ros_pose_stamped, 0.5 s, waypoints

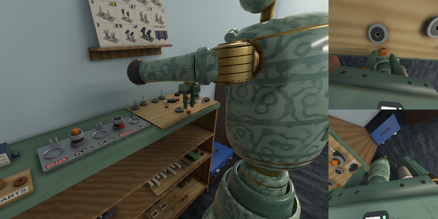R 410 -378 177, 0 0 -100, -38 -93 0, 110. L 387 51 51, -1 2 -100, -17 -99 -2, 36. Base. Camera -105 662 371, 69 -61 -40, -67 -74 -2
right_pose: {position: {x: 0.4096, y: -0.3776, z: 0.1771}, orientation: {x: -0.981, y: 0.191, z: 0.002, w: 0.000}}
right_gripper: {position: 0.1100}
left_pose: {position: {x: 0.3871, y: 0.0514, z: 0.0513}, orientation: {x: -0.996, y: 0.083, z: 0.003, w: 0.008}}
left_gripper: {position: 0.0360}
base: {forward: 0.0000, left: 0.0000, turn_left: 0.000}

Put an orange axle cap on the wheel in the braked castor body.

right_pose: {position: {x: 0.4095, y: -0.3770, z: 0.1774}, orientation: {x: -0.981, y: 0.192, z: 0.002, w: 0.000}}
left_pose: {position: {x: 0.3872, y: 0.0498, z: 0.0484}, orientation: {x: -0.996, y: 0.084, z: 0.003, w: 0.005}}
base: {forward: 0.0001, left: 0.0000, turn_left: 0.000}
